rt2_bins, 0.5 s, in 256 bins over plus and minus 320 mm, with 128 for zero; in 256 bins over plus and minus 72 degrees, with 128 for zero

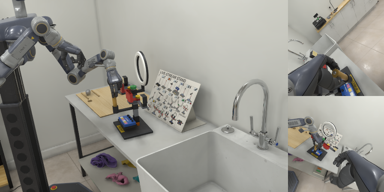R 348 -331 494, -7 16 -98, 91 42 0, 35, tips 15 22 124, 23 71 126, 7 72 126, -10 41 66, -21 39 60. L 480 -50 241, 0 -1 -100, -33 94 -1, 19, tips 15 -29 124, 23 -63 125, 6 -62 125, -10 -42 56, -22 -42 51. Base. Camera 678 -1646 828, -1 93 -36, 100 -1 -8

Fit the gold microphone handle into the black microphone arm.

0 128 128 128 128 128 128 162 128 128 128 128 128 128 128 128 128 128 128 128 128 128 128 128 128 125 128 128 128 245 128 128 128 128 128 128 128 128 128 128 128 128 128 128 128 128 128 128
